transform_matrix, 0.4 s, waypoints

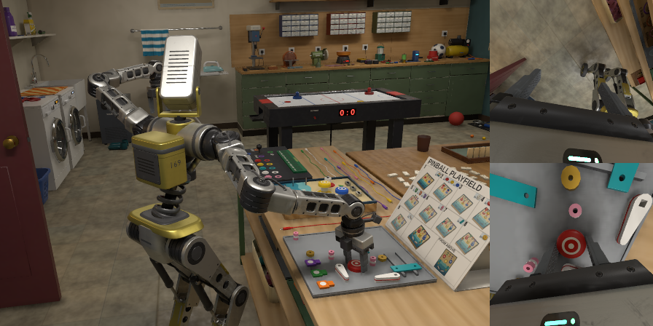R 157 -645 26, 17 -5 -98, -26 -97 0, 52. L 294 448 359, 0 0 -100, 0 -100 0, 110. Base. Camera -912 -1145 748, 71 63 -32, 65 -75 -3
right matrix: 0.950 -0.259 0.173 0.157 -0.255 -0.966 -0.045 -0.645 0.178 -0.001 -0.984 0.026; gripper: 0.052
left matrix: 1.000 0.000 0.000 0.294 0.000 -1.000 0.001 0.448 0.000 -0.001 -1.000 0.359; gripper: 0.110
base: 0.000 0.000 0.000

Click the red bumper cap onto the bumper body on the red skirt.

right matrix: 0.950 -0.259 0.172 0.164 -0.255 -0.966 -0.045 -0.639 0.178 -0.001 -0.984 0.044; gripper: 0.044
